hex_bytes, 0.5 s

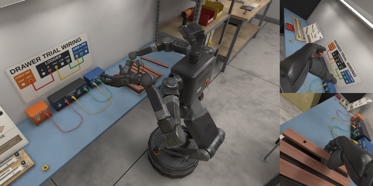R -109 1128 1250, 3 100 -6, -63 -2 -77, 22, tips 15 29 124, 21 65 125, 4 65 125, -12 65 122, -27 62 109. L -155 686 843, -57 14 81, 81 -9 58, 96, tips 15 12 123, 21 -106 124, 4 -106 125, -13 -107 122, -28 -104 102. Base. Camera 1994, 0 71 70, 100 0 0

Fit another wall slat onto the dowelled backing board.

8037F884882E7FD7E6ED4800800800800800800800800800800800800800800800800800800800800800000800800800800800800800800800800800800800800800800800800
